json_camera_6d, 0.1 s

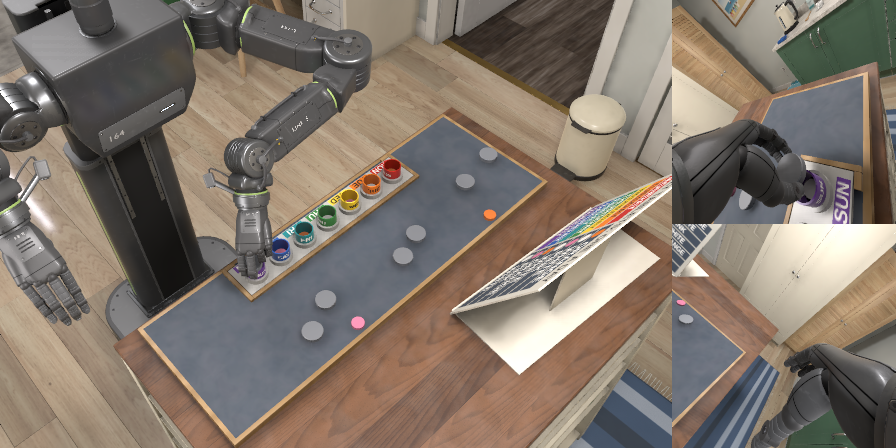R -386 91 963, 3 62 78, 67 57 -48, 81, tips 13 -10 103, 18 89 104, 3 90 105, -11 90 102, -24 88 86. L -157 71 1256, 3 63 77, -1 -77 63, 33, tips 13 -15 105, 20 -61 105, 5 -61 105, -8 -34 48, -18 -34 44. Camera 1106, -3 -63 -78
{"right": {"position": [-0.386, 0.091, 0.963], "rotation": [0.741, -0.540, 0.400, 0.671, 0.566, -0.479], "gripper": 0.081, "thumb": [0.013, -0.010, 0.103], "index": [0.018, 0.089, 0.104], "middle": [0.003, 0.090, 0.105], "ring": [-0.011, 0.090, 0.102], "little": [-0.024, 0.088, 0.086]}, "left": {"position": [-0.157, 0.071, 1.256], "rotation": [-0.999, 0.030, 0.019, -0.011, -0.773, 0.634], "gripper": 0.033, "thumb": [0.013, -0.015, 0.105], "index": [0.020, -0.061, 0.105], "middle": [0.005, -0.061, 0.105], "ring": [-0.008, -0.034, 0.048], "little": [-0.018, -0.034, 0.044]}}

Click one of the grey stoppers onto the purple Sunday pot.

{"right": {"position": [-0.386, 0.091, 0.963], "rotation": [0.742, -0.538, 0.400, 0.669, 0.567, -0.480], "gripper": 0.081, "thumb": [0.013, -0.010, 0.103], "index": [0.018, 0.089, 0.104], "middle": [0.003, 0.090, 0.105], "ring": [-0.011, 0.090, 0.102], "little": [-0.024, 0.088, 0.086]}, "left": {"position": [-0.156, 0.064, 1.270], "rotation": [-0.999, 0.027, 0.019, -0.010, -0.780, 0.625], "gripper": 0.018, "thumb": [0.014, -0.034, 0.101], "index": [0.019, -0.052, 0.103], "middle": [0.005, -0.052, 0.102], "ring": [-0.008, -0.034, 0.048], "little": [-0.018, -0.034, 0.044]}}
